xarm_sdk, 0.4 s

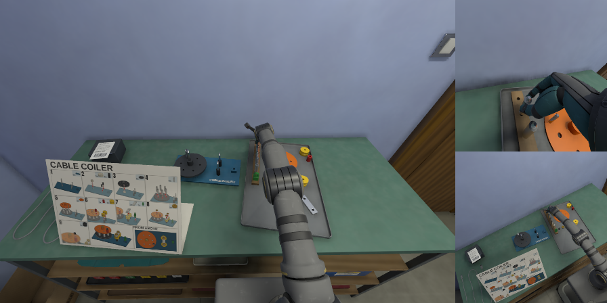R 757 -13 71, 34 30 -89, 65 -76 0, 4, tips 13 26 105, 14 49 105, 5 37 57. Base. Camera 24 157 675, 74 -1 -68, -2 -100 0
arm.set_servo_cartesian([756.5, -12.6, 71.0, -179.9, -26.9, 40.4])
arm.set_gripper_position(46)
arm.move_thumb(12.8, 25.8, 104.6)
arm.move_index(14.0, 48.9, 105.4)
arm.move_middle(5.4, 36.7, 57.1)
base.move(0.0, 0.0, 0.0)

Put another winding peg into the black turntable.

arm.set_servo_cartesian([756.1, 48.1, 115.1, -179.9, -26.8, 53.4])
arm.set_gripper_position(0)
arm.move_thumb(13.9, 32.5, 103.3)
arm.move_index(14.0, 43.9, 104.4)
arm.move_middle(5.4, 36.7, 55.6)
base.move(0.2, 0.1, 0.0)
